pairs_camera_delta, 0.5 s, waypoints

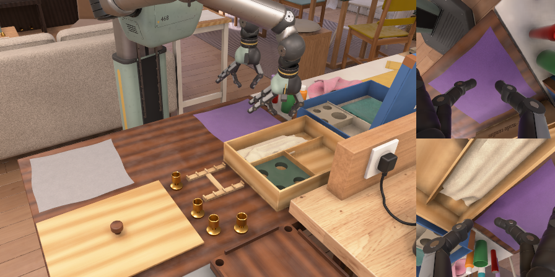R 241 -88 1214, 2 73 68, -99 -9 13, 34, tips 0 -30 145, 23 103 129, 0 22 146, -23 103 129. L 141 -204 1390, -2 84 54, 98 13 -17, 30, tips 0 25 144, 23 -102 129, 0 -23 147, -23 -102 129. Base. Camera 1505, 0 -84 -55

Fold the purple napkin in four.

R: position x=-26 y=+0 z=+19 rotation rx=-3.6 ry=-11.5 rz=-8.0 grip=-7 thumb thumb_x=+0 thumb_y=+5 thumb_z=+0 index index_x=+0 index_y=-1 index_z=+0 middle middle_x=+0 middle_y=-2 middle_z=+0 ring ring_x=+0 ring_y=-1 ring_z=+0 | L: position x=-26 y=+7 z=+7 rotation rx=+0.9 ry=-11.8 rz=-8.4 thumb thumb_x=+0 thumb_y=+0 thumb_z=+0 index index_x=+0 index_y=+0 index_z=+0 middle middle_x=+0 middle_y=+0 middle_z=+0 ring ring_x=+0 ring_y=+0 ring_z=+0 | base forward=+0 left=+0 turn_left=+0.0
